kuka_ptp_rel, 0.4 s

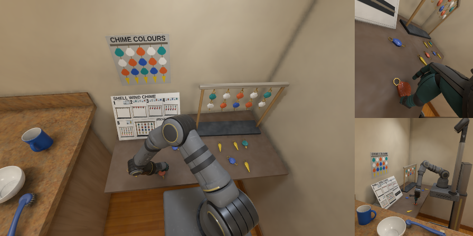R joints -23 62 33 105 114 -70 -3, 325 201 33, 2 0 -100, 24 -97 0, 33, tips 13 8 104, 12 71 106, 6 36 62. Torso joints 590. Base. Head -7 49. Camera 17 151 820, 66 -8 -75, -12 -99 0

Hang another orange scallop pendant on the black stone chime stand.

PTP_REL {A1 -0.79, A2 2.31, A3 -0.96, A4 -1.59, A5 -0.93, A6 0.71, A7 0.56}
GRIP(33.3)
